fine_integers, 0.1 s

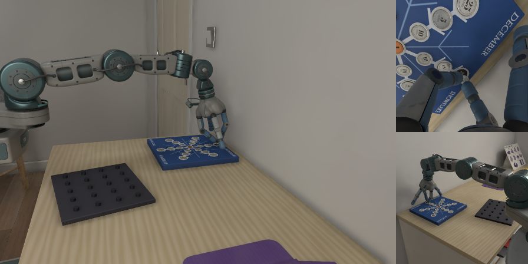R 820 -109 51, 25 -7 -97, 93 -25 26, 4, tips 0 -11 158, 108 0 151, 0 12 158, -107 0 151. Base. Camera 321 -1077 403, 38 88 -29, 92 -39 3
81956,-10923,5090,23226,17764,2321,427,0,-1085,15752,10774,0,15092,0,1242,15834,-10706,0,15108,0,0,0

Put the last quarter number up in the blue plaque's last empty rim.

81967,-10889,4547,23220,17770,2361,0,0,-613,15502,11064,0,14845,0,399,15394,-10799,0,15063,13,-6,-1
